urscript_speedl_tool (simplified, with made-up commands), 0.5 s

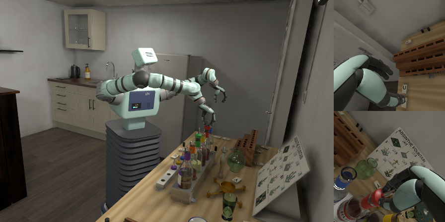R 249 358 1150, 0 100 0, 91 0 -42, 14, tips 13 26 104, 18 52 105, 3 53 105. L 382 287 1467, 0 100 0, -97 0 -23, 44, tips 13 -11 105, 18 -68 105, 3 -68 106. Base. Camera 1448, 2 25 97, 100 -6 0

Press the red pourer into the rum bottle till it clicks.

right: speedl(in_tool([-0.001, 0.002, 0.012, 0.00, 0.00, 0.00]), a=5)
right: rq_move(255)
right: set_thumb([0.002, 0.023, -0.006])
right: set_index([-0.002, -0.016, -0.004])
right: set_middle([0.000, -0.007, -0.003])
left: speedl(in_tool([0.000, 0.000, 0.000, 0.00, 0.00, 0.00]), a=5)
left: rq_move(113)
left: set_thumb([0.000, 0.000, 0.000])
left: set_index([0.000, 0.000, 0.000])
left: set_middle([0.000, 0.000, 0.000])
set_base([0.000, 0.000, 0.000])
